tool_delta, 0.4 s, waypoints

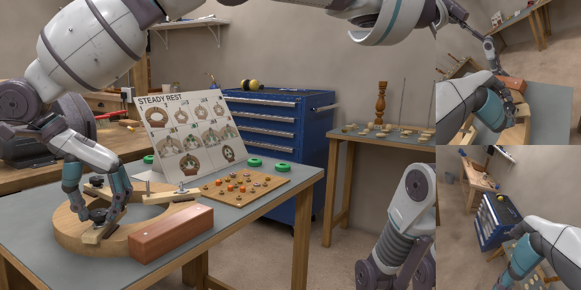R 532 -201 1515, 0 100 0, -5 0 100, 119, tips 21 -14 152, 30 130 154, 6 130 155. L -239 291 625, -1 100 2, -98 -1 -18, 30, tips 21 -33 153, 33 -84 154, 8 -83 154. Base. Camera 373, 0 24 97, 100 0 0

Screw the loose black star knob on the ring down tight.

R499501500500500500500 L501499499501501598485t502477493i499511497m500509496 B500500500
